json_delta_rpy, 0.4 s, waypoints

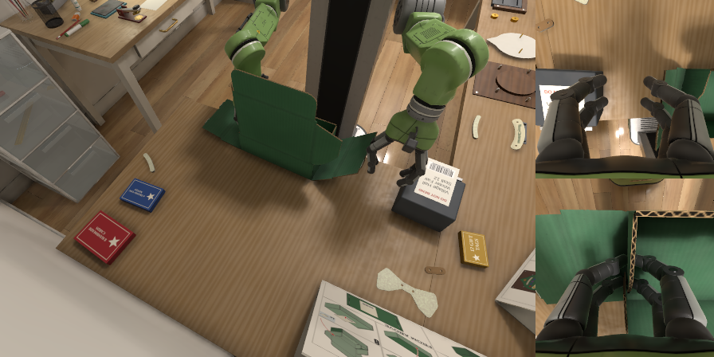R 460 -111 817, 5 0 -100, 3 100 0, 0, tips 18 -1 144, 18 13 145, -18 7 144, -18 -7 144. L 525 286 913, 29 -6 -96, -6 -100 4, 51, tips 18 33 147, 18 -33 147, -18 -33 146, -18 33 147. Base. Camera 946 219 1463, -45 -27 -85, -44 90 -6

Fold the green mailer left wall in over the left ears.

{"right": {"position": {"x": -1.1, "y": 0.1, "z": -4.9}, "rotation": {"roll": 0.0, "pitch": 0.2, "yaw": -0.1}, "thumb": {"thumb_x": 0.0, "thumb_y": 5.8, "thumb_z": -2.5}, "index": {"index_x": 0.0, "index_y": -7.7, "index_z": -2.7}, "middle": {"middle_x": 0.0, "middle_y": -12.2, "middle_z": -5.9}, "ring": {"ring_x": 0.0, "ring_y": 11.9, "ring_z": -5.1}}, "left": {"position": {"x": 0.4, "y": -8.1, "z": -26.6}, "rotation": {"roll": -0.8, "pitch": -0.3, "yaw": -0.1}, "index": {"index_x": 0.0, "index_y": 0.1, "index_z": 0.0}, "middle": {"middle_x": 0.0, "middle_y": -0.1, "middle_z": -0.1}, "ring": {"ring_x": 0.0, "ring_y": -0.2, "ring_z": 0.2}}, "base": {"forward": 0.0, "left": -0.1, "turn_left": 0.0}}
